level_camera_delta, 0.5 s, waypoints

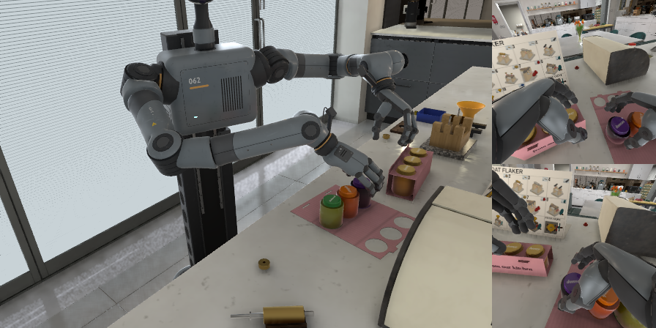R 287 508 895, 40 85 34, 65 0 -76, 74, tips 17 2 124, 28 92 125, 6 92 125, -17 92 121. L 372 427 969, -31 88 -37, -78 -1 63, 54, tips 17 -12 124, 27 -82 125, 6 -83 124, -16 -83 121. Base. Camera 587, -2 45 89, 100 5 0

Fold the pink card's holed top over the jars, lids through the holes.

R491455500500500501499t500500500i500501500m500501500r500499500 L480506456504506499501t500500500i500500500m500500500r500500500 B500500500
